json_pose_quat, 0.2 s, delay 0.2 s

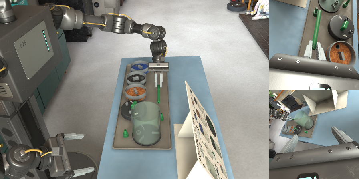R 447 -321 239, 57 66 -49, 55 -75 -37, 110. L 591 296 86, 11 -65 -75, -99 -16 -1, 14. Camera 779 -793 901, -23 76 -60, 97 24 -6
{"right": {"position": [0.447, -0.321, 0.239], "rotation": [0.306, -0.844, -0.177, -0.404], "gripper": 0.110}, "left": {"position": [0.591, 0.296, 0.086], "rotation": [0.225, 0.712, -0.609, 0.269], "gripper": 0.014}}

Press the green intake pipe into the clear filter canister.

{"right": {"position": [0.447, -0.322, 0.239], "rotation": [0.307, -0.843, -0.176, -0.405]}, "left": {"position": [0.584, 0.249, 0.129], "rotation": [0.173, 0.504, -0.787, 0.310], "gripper": 0.000}}
